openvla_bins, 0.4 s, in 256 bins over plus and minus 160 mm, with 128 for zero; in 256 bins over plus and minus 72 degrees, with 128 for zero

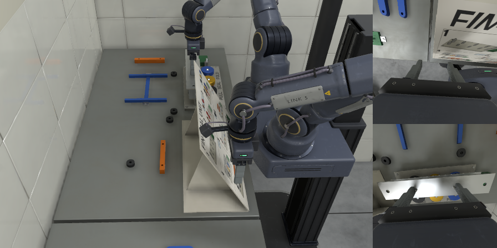R 25 -241 1479, -1 76 65, -2 -65 76, 105. L 131 117 962, 0 76 65, -3 -65 76, 65. Base. Camera 1759, 0 -76 -65

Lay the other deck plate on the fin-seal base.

173 134 135 128 128 128 221 128 128 128 128 128 128 150 128 128 128
